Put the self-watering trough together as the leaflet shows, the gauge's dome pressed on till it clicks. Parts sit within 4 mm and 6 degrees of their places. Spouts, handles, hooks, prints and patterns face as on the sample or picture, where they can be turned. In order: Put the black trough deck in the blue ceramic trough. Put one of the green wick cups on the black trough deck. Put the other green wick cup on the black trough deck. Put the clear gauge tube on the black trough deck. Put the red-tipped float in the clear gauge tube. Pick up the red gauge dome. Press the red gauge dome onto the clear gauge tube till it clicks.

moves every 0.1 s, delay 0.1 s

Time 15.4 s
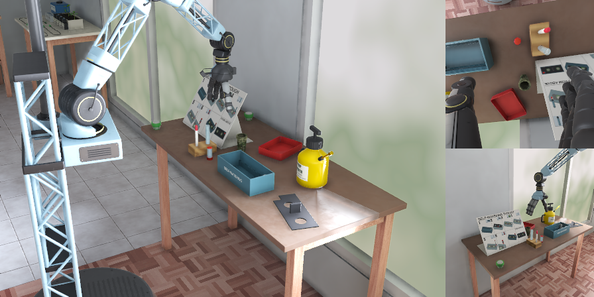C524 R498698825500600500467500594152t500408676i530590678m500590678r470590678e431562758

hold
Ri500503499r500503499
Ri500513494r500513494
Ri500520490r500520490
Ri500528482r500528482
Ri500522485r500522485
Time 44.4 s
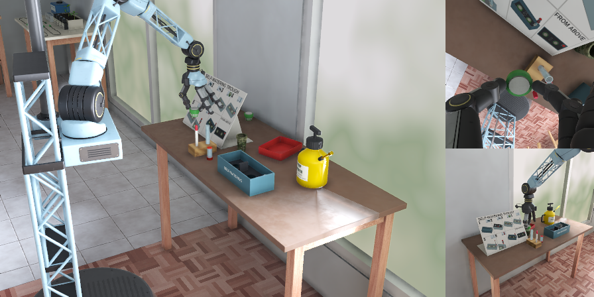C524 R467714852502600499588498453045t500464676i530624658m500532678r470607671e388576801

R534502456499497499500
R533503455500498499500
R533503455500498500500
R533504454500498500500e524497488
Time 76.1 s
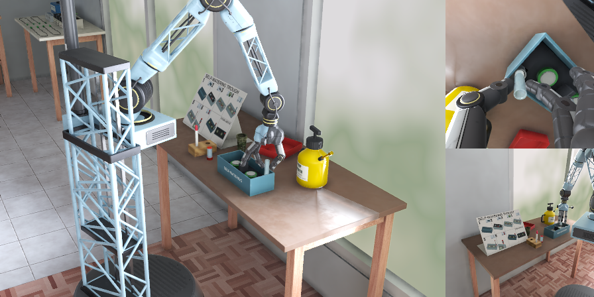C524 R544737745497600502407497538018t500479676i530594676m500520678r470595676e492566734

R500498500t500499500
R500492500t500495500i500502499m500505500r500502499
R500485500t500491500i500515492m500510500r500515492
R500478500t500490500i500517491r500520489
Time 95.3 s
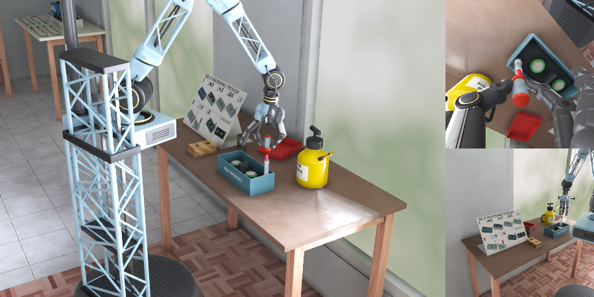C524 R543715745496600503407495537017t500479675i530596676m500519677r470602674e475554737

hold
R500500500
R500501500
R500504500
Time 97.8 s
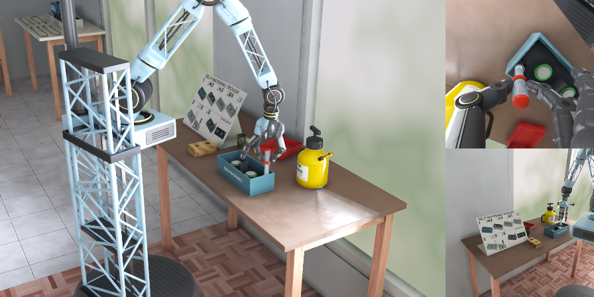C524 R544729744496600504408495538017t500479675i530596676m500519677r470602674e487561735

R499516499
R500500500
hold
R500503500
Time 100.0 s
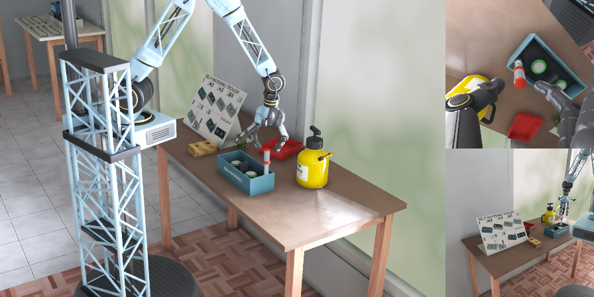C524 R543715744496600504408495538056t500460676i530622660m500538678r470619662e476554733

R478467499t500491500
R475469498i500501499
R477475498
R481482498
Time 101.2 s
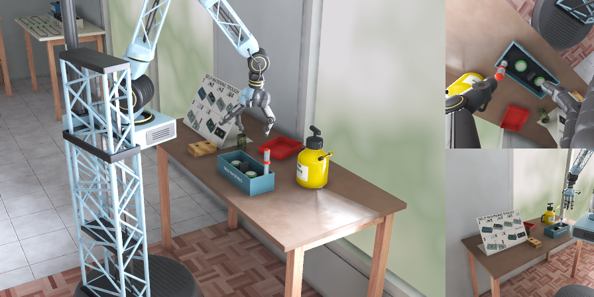C524 R529698743496600504408495538079t500448676i530623659m500550678r470624657e453543736

hold
hold
hold
hold
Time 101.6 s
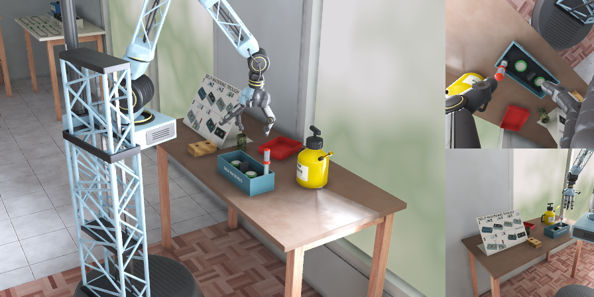C524 R529698743496600504408495538079t500448676i530623659m500550678r470624657e453543736

done
